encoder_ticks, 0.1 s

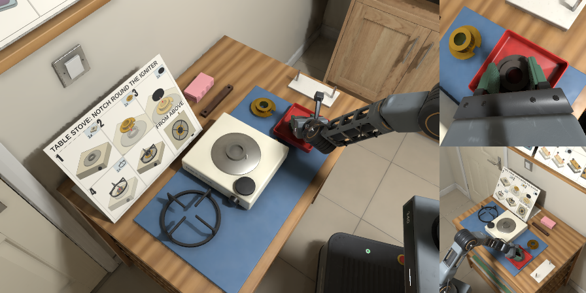R joints 21 42 107 -102 38 -40, 522 -297 913, 27 -75 -61, -94 -34 0, 54. Torso joints 525. Camera 609 446 1825, 14 -53 -84, -97 -26 0
2285,2524,3266,887,2481,1596,54,525

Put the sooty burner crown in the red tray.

2286,2531,3265,879,2481,1606,44,525
